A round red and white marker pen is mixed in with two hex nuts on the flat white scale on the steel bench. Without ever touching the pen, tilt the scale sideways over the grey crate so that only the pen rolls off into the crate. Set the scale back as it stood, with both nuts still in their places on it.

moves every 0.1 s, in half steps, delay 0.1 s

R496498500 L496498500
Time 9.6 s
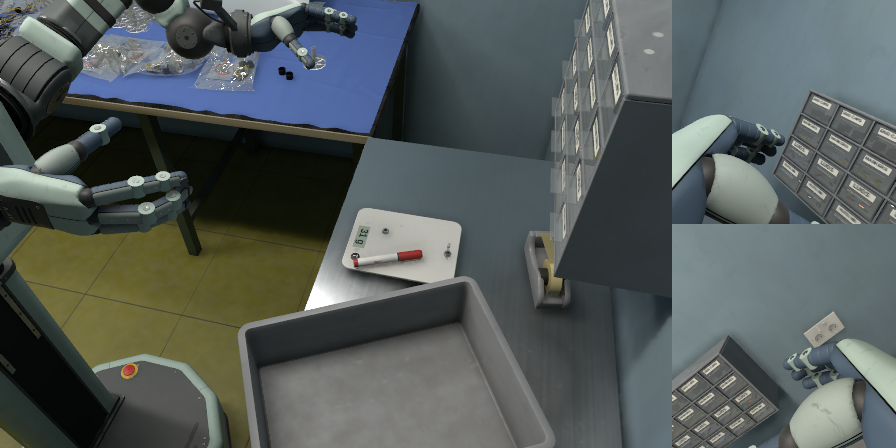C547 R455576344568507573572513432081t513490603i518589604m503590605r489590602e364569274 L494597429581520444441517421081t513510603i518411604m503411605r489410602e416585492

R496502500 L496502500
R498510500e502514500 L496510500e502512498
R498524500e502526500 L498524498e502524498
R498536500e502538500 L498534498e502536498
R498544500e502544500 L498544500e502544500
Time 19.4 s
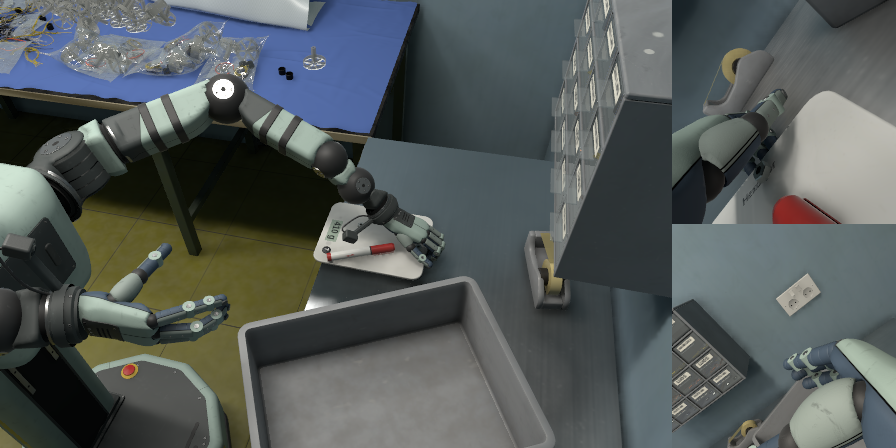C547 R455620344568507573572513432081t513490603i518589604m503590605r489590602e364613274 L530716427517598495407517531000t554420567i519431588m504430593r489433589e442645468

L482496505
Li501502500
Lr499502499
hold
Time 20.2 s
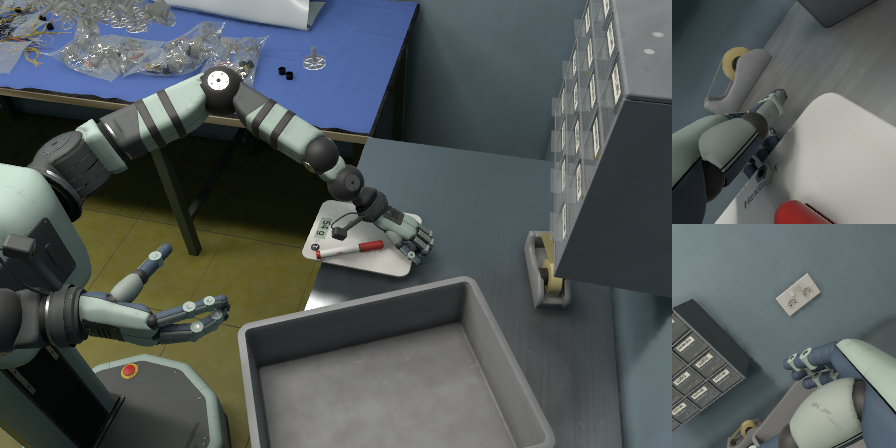C547 R455620344568507573572513432081t513490603i518589604m503590605r489590602e364613274 L526715429516599495407517532000t554420567i520433588m504430593r488435589e440644472

L514490494i499499500r500499500
L516480494
L514466496498498500500
L506452498496492500500
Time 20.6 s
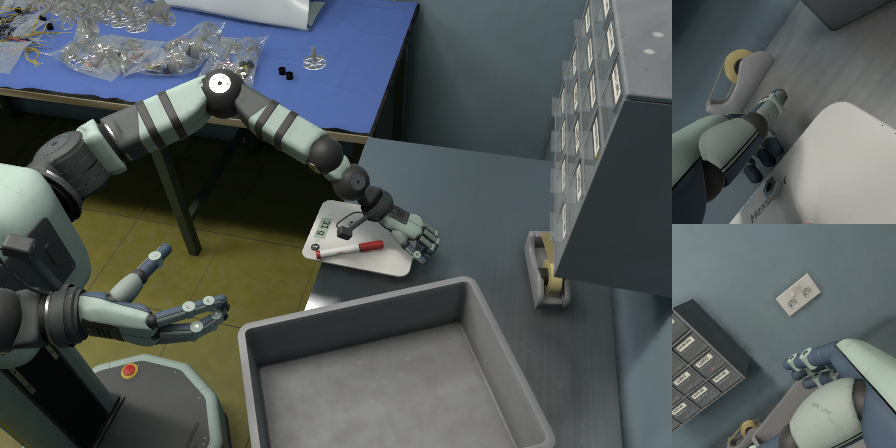C547 R455620344568507573572513432081t513490603i518589604m503590605r489590602e364613274 L529714428516599495407517532000t554420567i519433588m504430593r488435588e441644469

L498448500494488502500
L492448502490482504500
L488452504486476506500
L484460506484474508500
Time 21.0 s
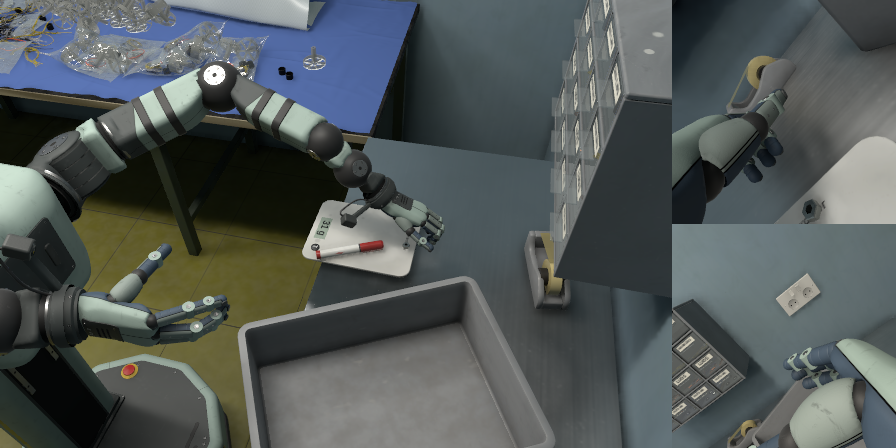C547 R455620344568507573572513432081t513490603i518589604m503590605r489590602e364613274 L530704428515598491404517523000t554420567i519433588m504430593r488435588e440639469

L486464506486476506500
L488472504490482504500
L492482502494488504500
hold
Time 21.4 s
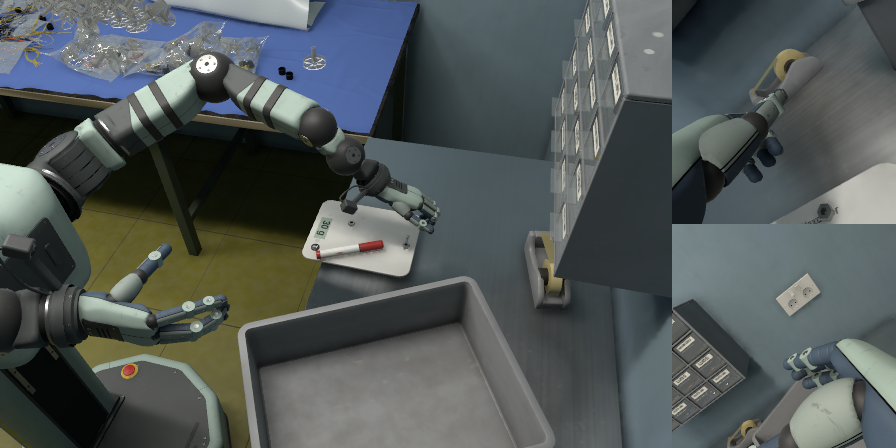C547 R455620344568507573572513432081t513490603i518589604m503590605r489590602e364613274 L527697428513598484401514505000t554420567i519433588m504430593r488435588e438636471

L498496500
hold
hold
Lt502502501i500499502
Lt509518513i500495510m500497503r501498502
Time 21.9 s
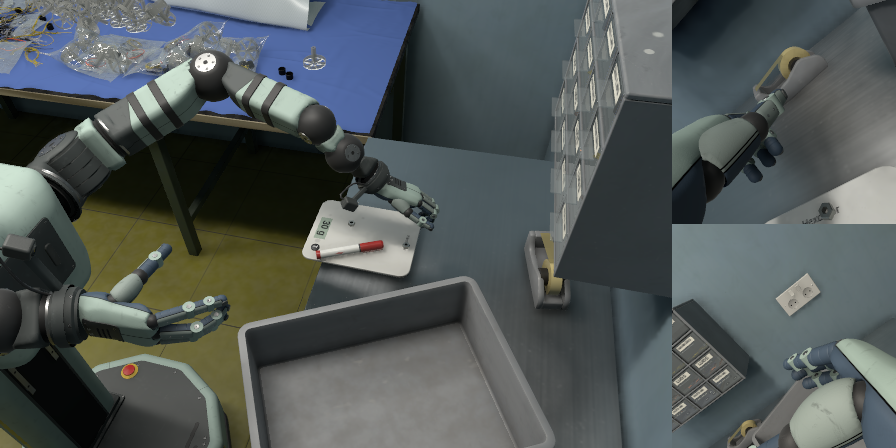C547 R455620344568507573572513432081t513490603i518589604m503590605r489590602e364613274 L527696428513598483401513503000t554420567i519433588m504430593r488435588e438635471

Lt505545528i499486515m500492507r501493508
Lt481568536i499481513m499487510r501484512
Lt452574525m499487508r500482511
Lt458550511i499495501r500486506
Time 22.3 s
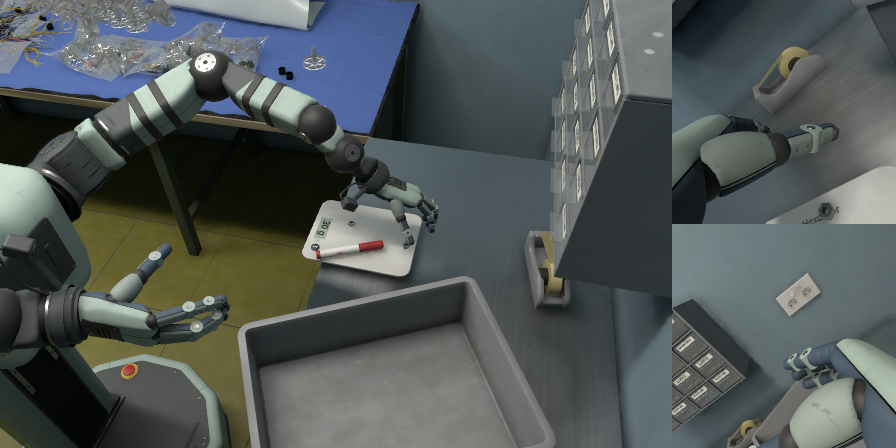C547 R455620344568507573572513432081t513490603i518589604m503590605r489590602e364613274 L527696428513598483401513503041t553470599i518414604m504419602r489423599e438635471

Lt470527500i500499500m500494502
Lt489511497r500495500
Lt494505498
L496496502498498500500t497498500i500507501m500506500r500504500
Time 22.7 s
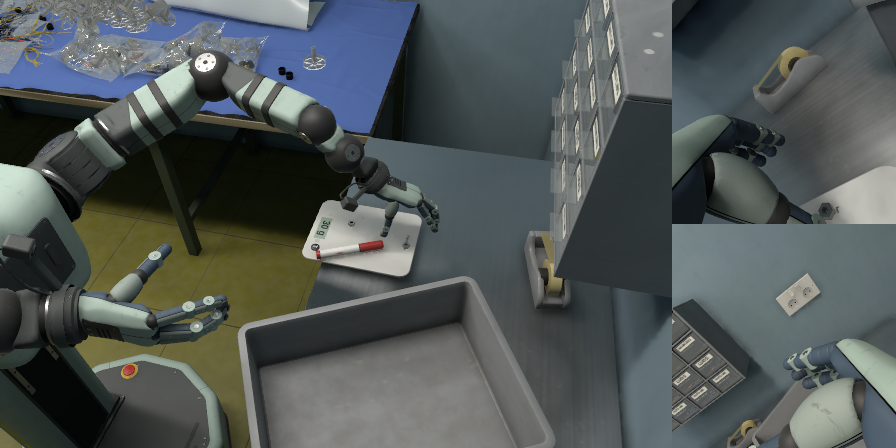C547 R455620344568507573572513432081t513490603i518589604m503590605r489590602e364613274 L527696428513598483401513503081t515509604i518411604m503411605r489411602e438635471

L490494504494492502500t498493501i500511501m500510500r500509500
L484492510490484504500t499489501i500512500m500512500r500511500
L475492517486474506500t500490501i500510500m500511500r500511500
L467490523480464507500i500510500m500511500r500511500
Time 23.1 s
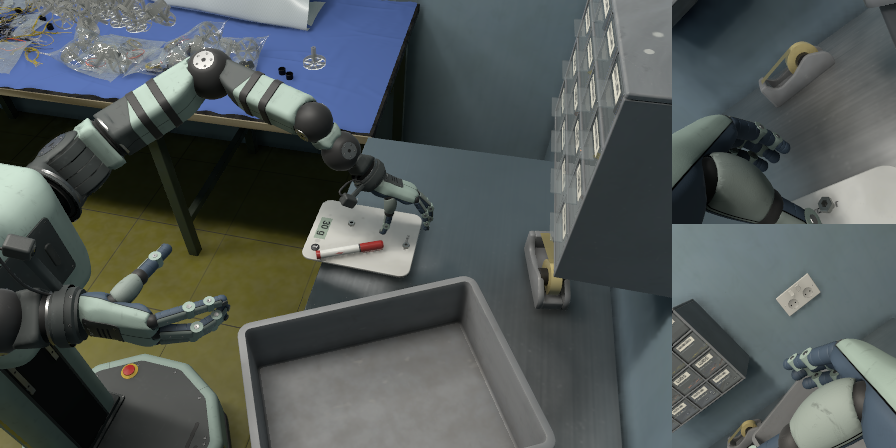C547 R455620344568507573572513432081t513490603i518589604m503590605r489590602e364613274 L525695430512597479401511494067t512502604i518424605m503421605r489420602e437635473

L461486529474458511500t500496499i500505500m500510500r500511500
L457484531472454513500t500497498i500505500m500505500r500505500
L455484531472452513500t500494499i500503500m500504500r500504500
L455486531472452511500t500501500i500501500m500501500
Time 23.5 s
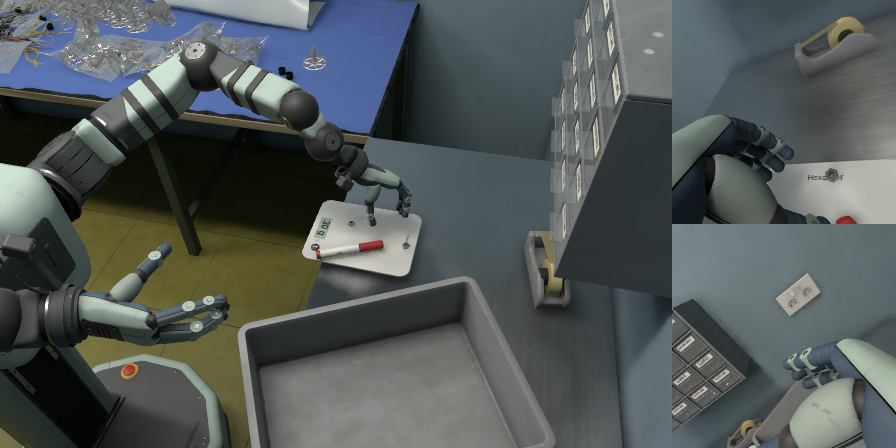C547 R455620344568507573572513432081t513490603i518589604m503590605r489590602e364613274 L517692435513593465407499463051t513495605i518431605m503432605r489431602e432635479

L455486531472452511500t500490500i500507499m500505499
L453486531472452513500t500499500i500501500m500501500
L453484531470452513500t500496500e481508523
L453488529470452511500e479512525
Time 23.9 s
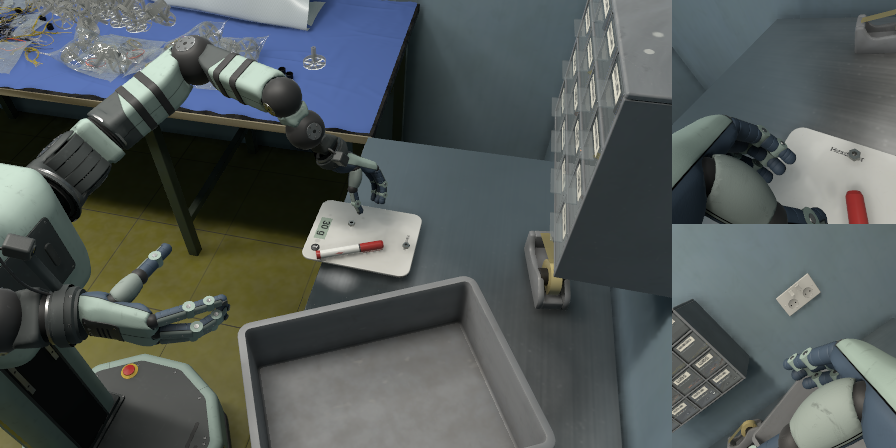C547 R455620344568507573572513432081t513490603i518589604m503590605r489590602e364613274 L508689442520585452426481435042t513489605i518435605m503435605r489433602e427635485

L453492529470454511500t500498500
L453498525466456509500
L451504521462458505500
L449512516460460501500
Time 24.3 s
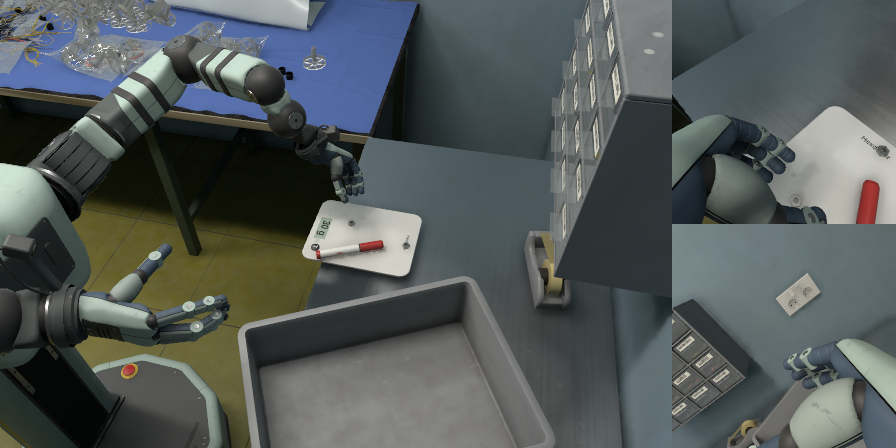C547 R455620344568507573572513432081t513490603i518589604m503590605r489590602e364613274 L499688447532574441453459422042t513488605i518434605m503434605r489433602e421638491

L450518514456464497500
L450524512454464497500
L448524510454464497500
L448524508456466495500
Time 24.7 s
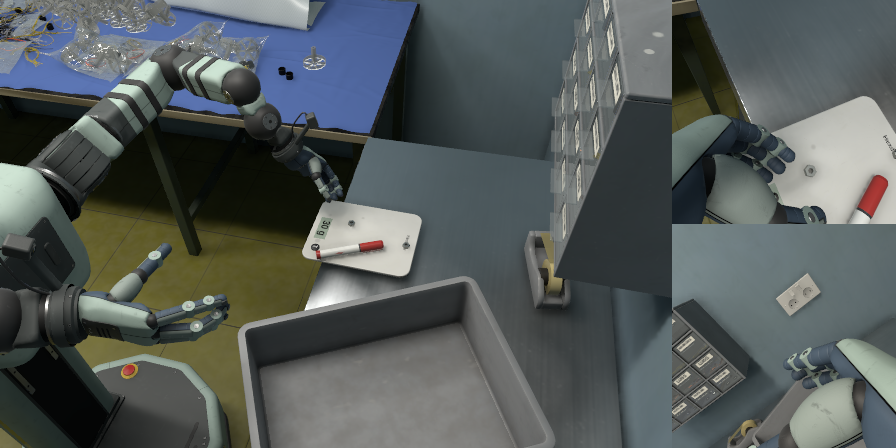C547 R455620344568507573572513432081t513490603i518589604m503590605r489590602e364613274 L489692450551553432473435429042t513488605i518434605m503434605r489433602e409648501

L448524508456466495500
L448526508454466495500
L452526509454464495500
L458528507456464497500
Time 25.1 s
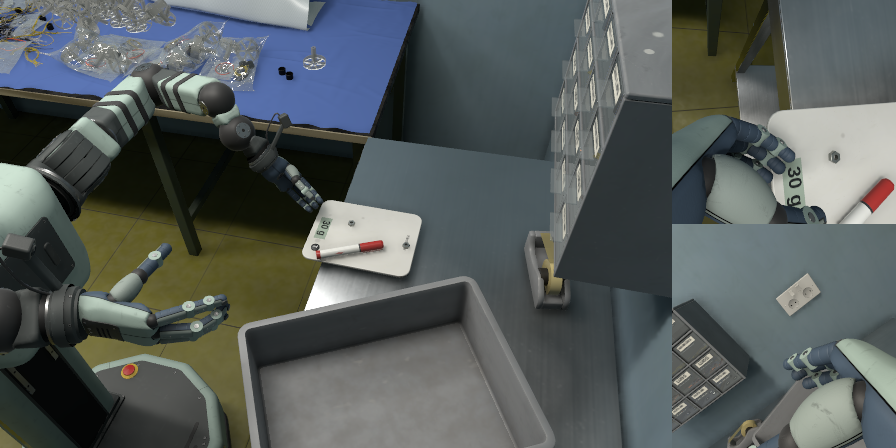C547 R455620344568507573572513432081t513490603i518589604m503590605r489590602e364613274 L479697452570528434485415449042t513488605i518434605m503434605r489433602e393662507

L464534503458462499500
L476538499458462499500
L486542498458460501500
L492542496462464501500
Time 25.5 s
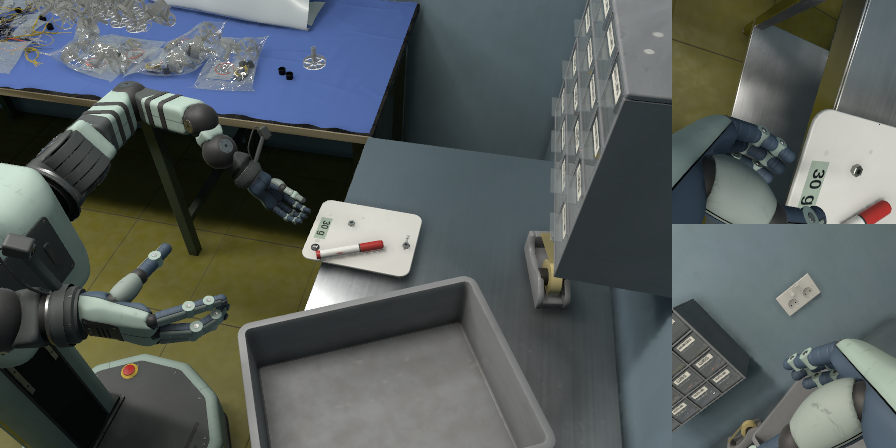C547 R455620344568507573572513432081t513490603i518589604m503590605r489590602e364613274 L474704453586508450495403475042t513488605i518434605m503434605r489433602e379672507

L494538496468468501500
L496530498474474501500
L498520498482482501500
L498510498490490502500
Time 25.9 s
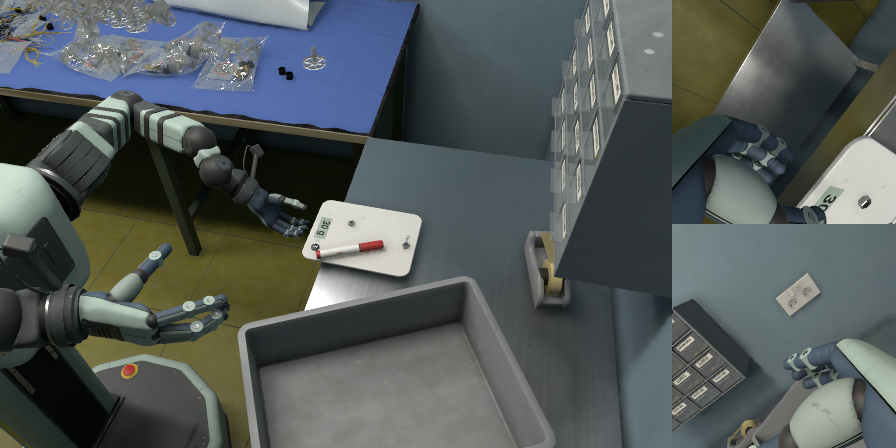C547 R455620344568507573572513432081t513490603i518589604m503590605r489590602e364613274 L474711453595501469500400497042t513488605i518434605m503434605r489433602e375677506

hold
hold
hold
L504500498t500497500i500504500m500504500r500504500
L510500496t500496500i500502500m500501500
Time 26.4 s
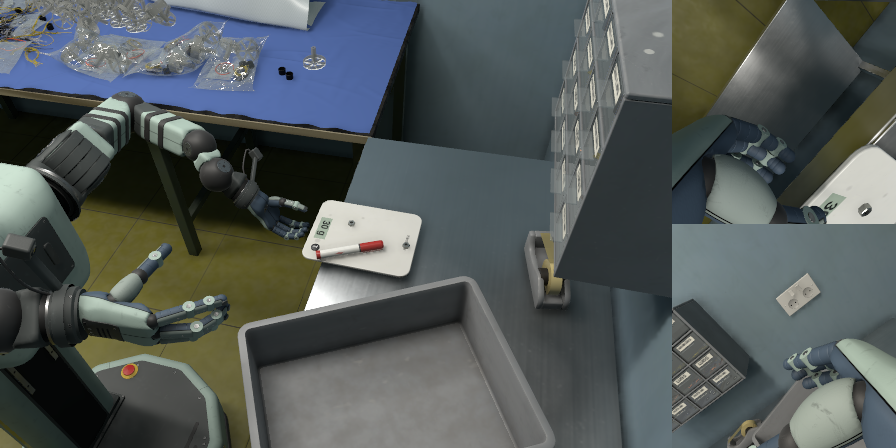C547 R455620344568507573572513432081t513490603i518589604m503590605r489590602e364613274 L474712453596500472500400500042t513488605i518434605m503434605r489433602e375678506

L522502493t501485498i499508499m500504499r500504500
L530502491t500498500i500502500m500502500
L534502489t500494499i500505500m500504500
L532502489t499505500i500499500m500501500
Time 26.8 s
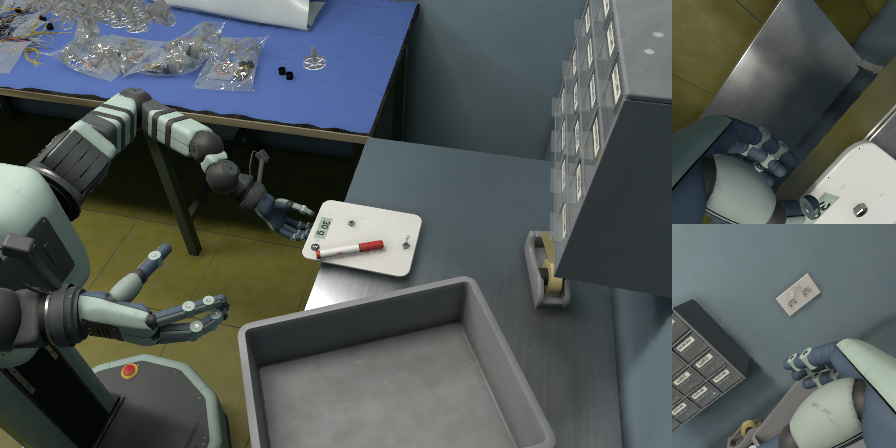C547 R455620344568507573572513432081t513490603i518589604m503590605r489590602e364613274 L478712451596500471500400500028t513479604i517439605m503437605r489437602e381675507

L526502491i500499500
L516500494m500499500
L506500498
hold
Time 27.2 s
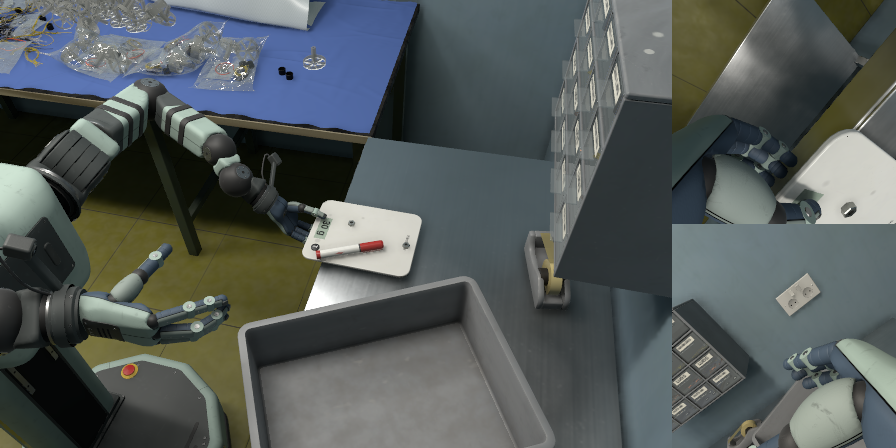C547 R455620344568507573572513432081t513490603i518589604m503590605r489590602e364613274 L484713449596500471500400500032t512483604i518439605m503439605r489437602e390670507

hold
hold
L498498498t500497500i500503500m500503500r500504500
Lt500496500i500505500m500505500r500506500
hold
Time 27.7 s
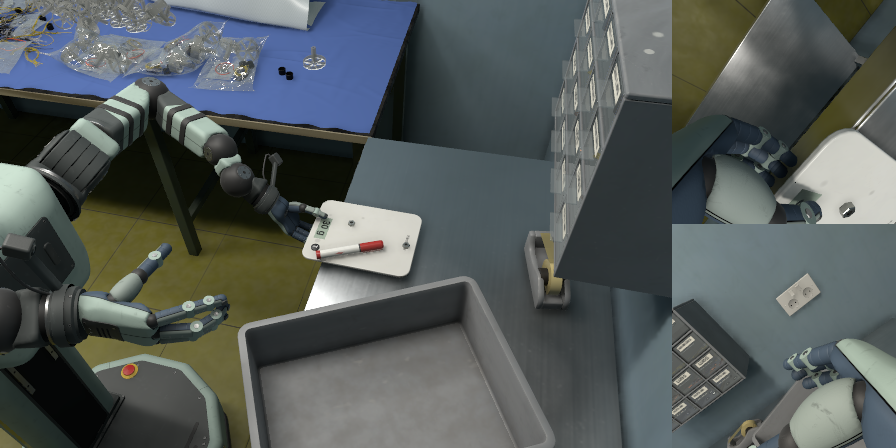C547 R455620344568507573572513432081t513490603i518589604m503590605r489590602e364613274 L485713449596500471500400500032t512483604i518439605m503439605r489438602e390670507

Lt500497500i500505500m500505500r500506500
Lt500497500i500505500m500505500r500506500
Li500505500m500505500r500506500
Lt500497500i500505500m500505500r500506500
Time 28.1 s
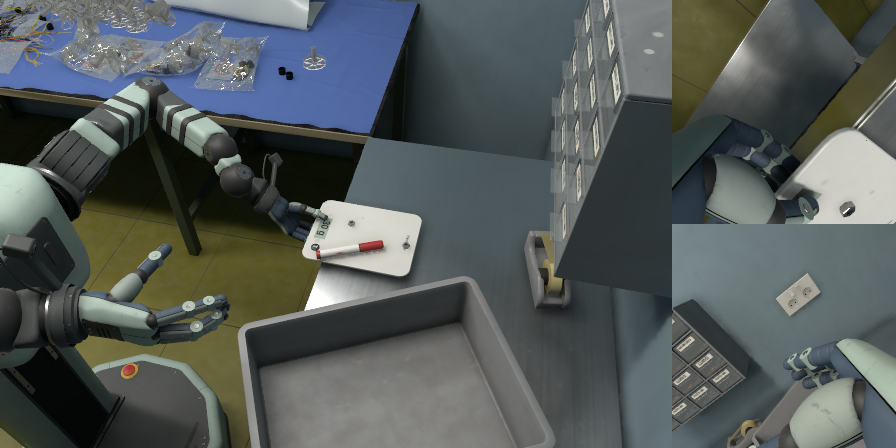C547 R455620344568507573572513432081t513490603i518589604m503590605r489590602e364613274 L485713449596500471500400500021t513479604i518445605m503445605r489446602e390670507

Lt500497500i500505500m500505500r500506500
L498498500t500496500i500505500m500505500r500506500
Lt500501500i500505500m500505500r500506500
Li500505500m500505500r500501499
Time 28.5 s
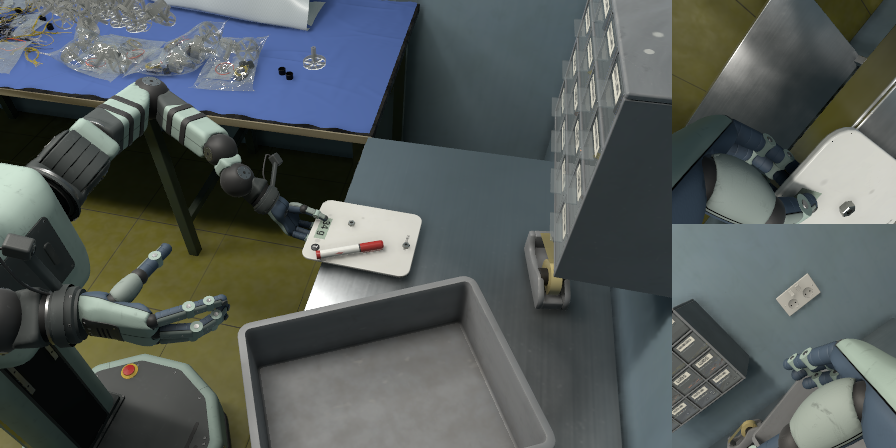C547 R455620344568507573572513432081t513490603i518589604m503590605r489590602e364613274 L485713449596500471500400500013t513477604i518451605m503451605r489453603e390670507

Li500506500m500505500
Lt501492499i500503499m500501499r501503499
Lt502479494i499510495m500504497r501503499
Lt503468487i499516491m501507495r501504498
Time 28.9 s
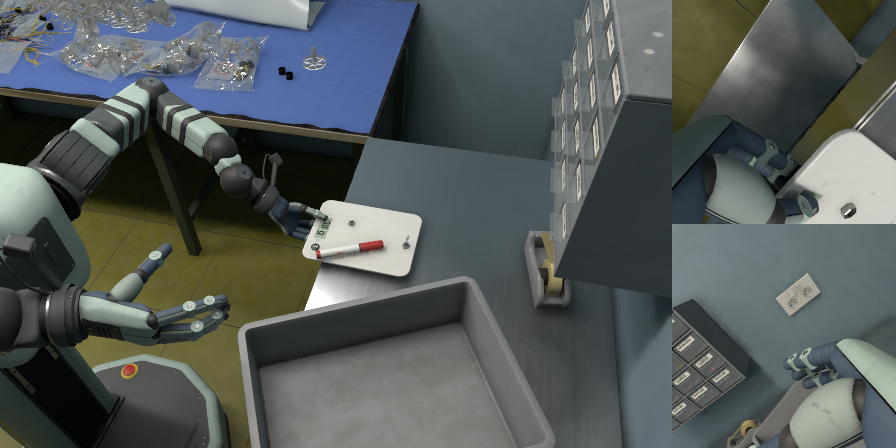C547 R455620344568507573572513432081t513490603i518589604m503590605r489590602e364613274 L485713449596501471501400500011t513478604i518454607m503454606r489454602e390670507

Lt504467485i499518489m501509495r501506497
Lt504467485i500520490m501511495r501505498
hold
hold
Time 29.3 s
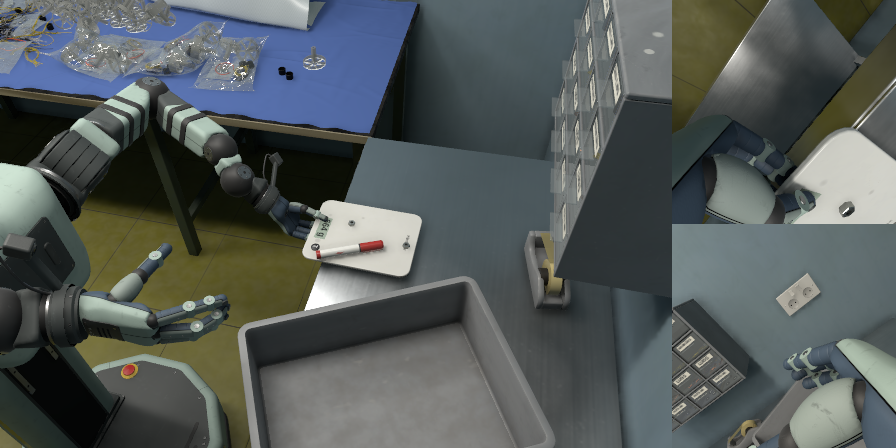C547 R455620344568507573572513432081t513490603i518589604m503590605r489590602e364613274 L485713449596500471500400500008t512475604i516455605m505454605r490454602e390670507

hold
hold
L498498500500500498500
L498498500500500496500
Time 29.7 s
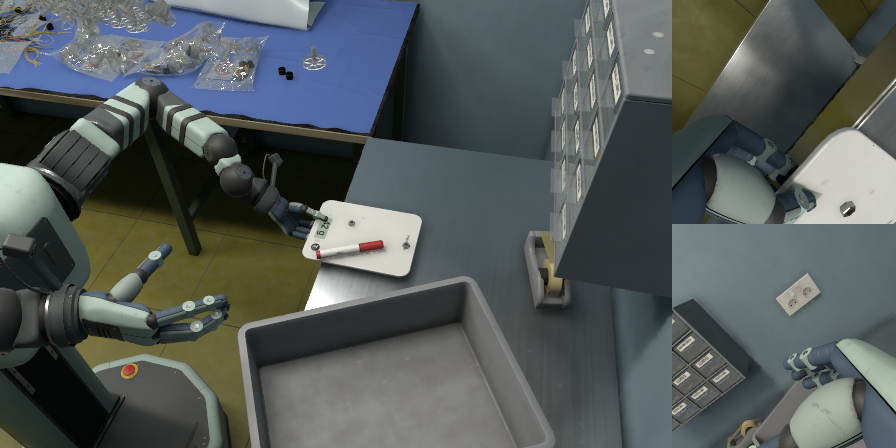C547 R455620344568507573572513432081t513490603i518589604m503590605r489590602e364613274 L485713449596500471500400500008t513475604i516455606m505454605r490454602e390670507

L498498498498500494500
L498496500496500490500
L498496500496500488500
L496494500498500486500
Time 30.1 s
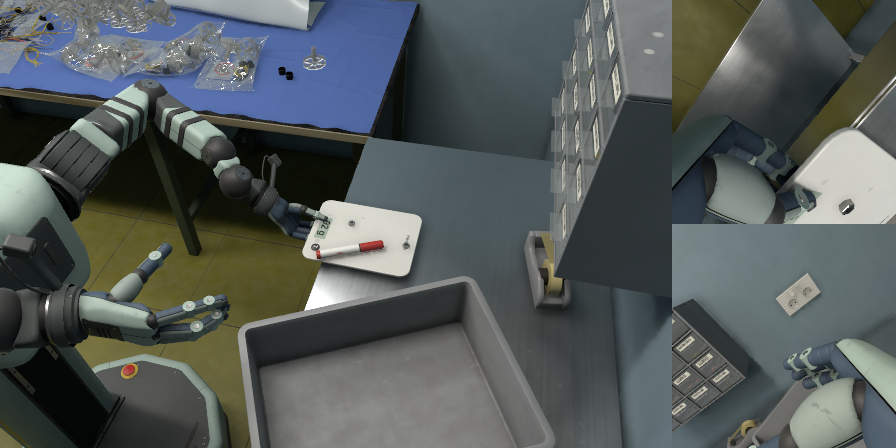C547 R455620344568507573572513432081t513490603i518589604m503590605r489590602e364613274 L485713449596496471496400501008t513475604i516455606m505454605r490454602e388672507

L496494500496500486500
L496494500496500486500
L498494500496500486500
L498494500498500488500
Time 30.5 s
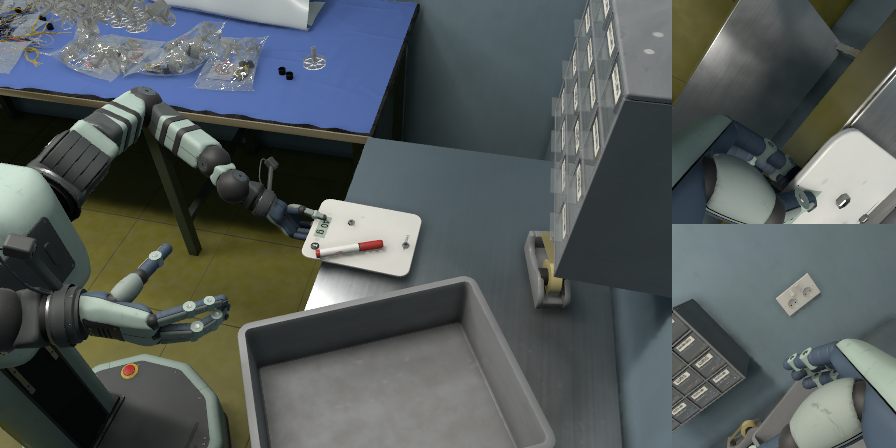C547 R455620344568507573572513432081t513490603i518589604m503590605r489590602e364613274 L485712449595487471487401503008t513476604i516455606m505455605r490455602e384676506

L498494500498500490500
L498494500498500492500
hold
hold
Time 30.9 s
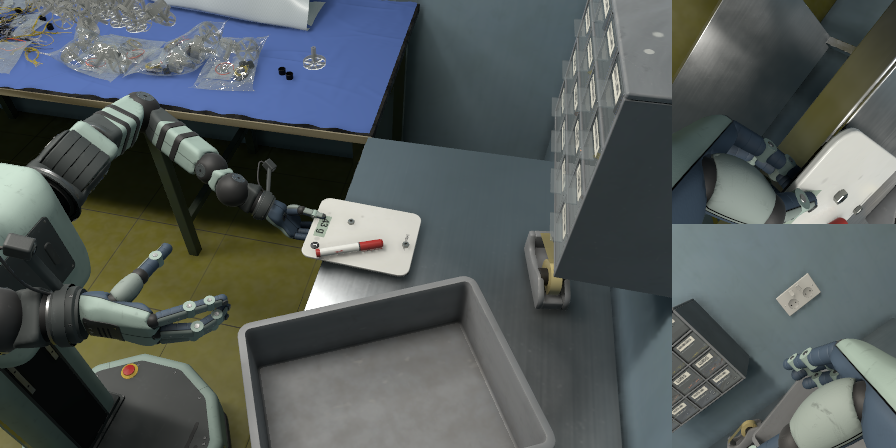C547 R455620344568507573572513432081t513490603i518589604m503590605r489590602e364613274 L484712450594481471481402503009t513476605i516455606m505455605r490455602e382678506

L500492498
L500490498498500496500
L500490498
L500490498
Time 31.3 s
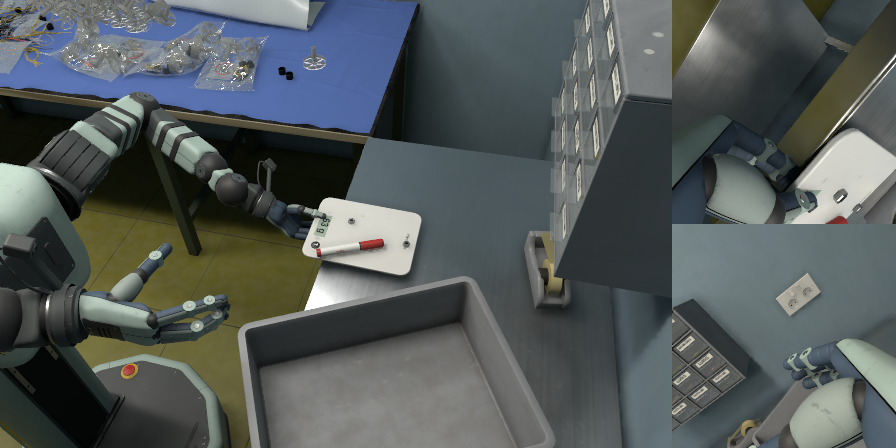C547 R455620344568507573572513432081t513490603i518589604m503590605r489590602e364613274 L485711449594480471481402503009t513476605i516455606m505454605r490455602e382678506

L500492498498500496500
hold
L498494500
L498494500498500496500
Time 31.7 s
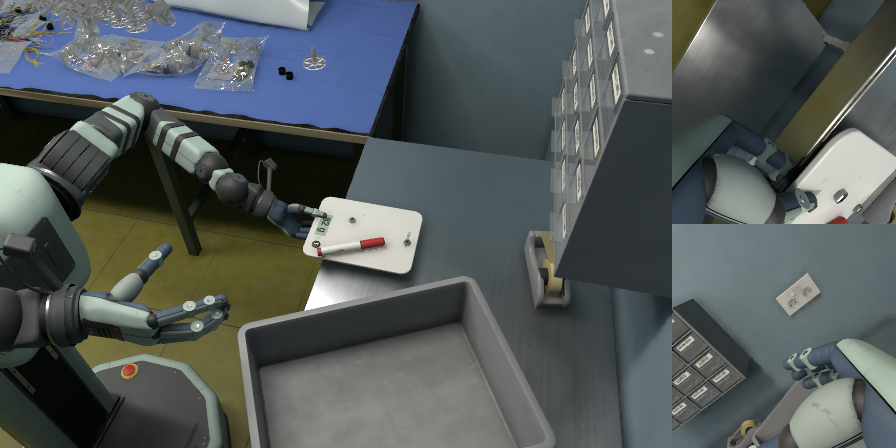C547 R455620344568507573572513432081t513490603i518589604m503590605r489590602e364613274 L485711449594480472480402503009t513476605i516455606m505454605r490455602e383678506

hold
L496496498498500496500
hold
L498494500
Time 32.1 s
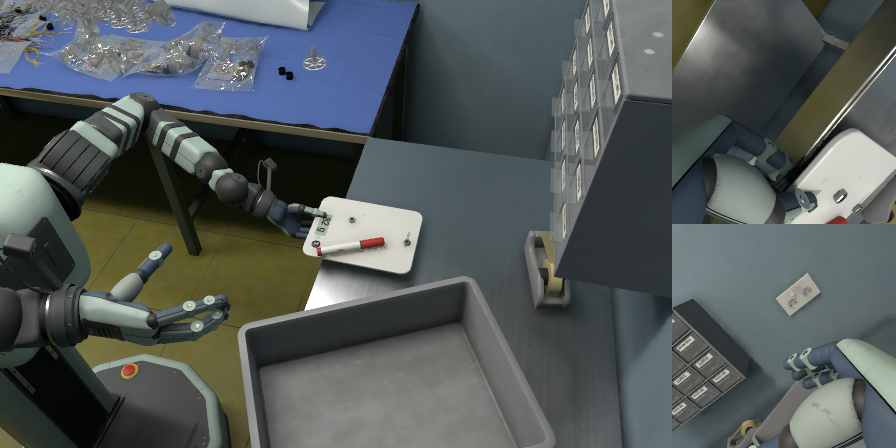C547 R455620344568507573572513432081t513490603i518589604m503590605r489590602e364613274 L485711449594479472479402504009t513476605i516455606m505454605r490455602e382678506

hold
hold
L498496498498500496500
hold
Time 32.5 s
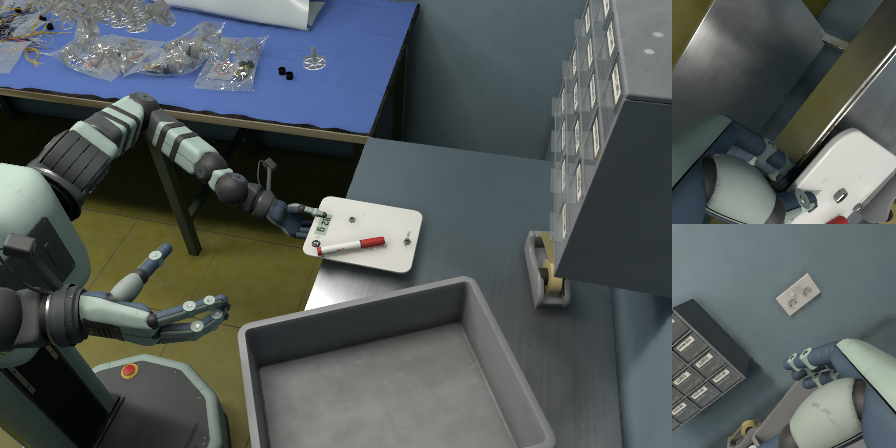C547 R455620344568507573572513432081t513490603i518589604m503590605r489590602e364613274 L485711449594479472479402504009t513476605i516455606m505454605r490455602e382678506

L498492500
L498486500
L502478498498502498500
L506468498
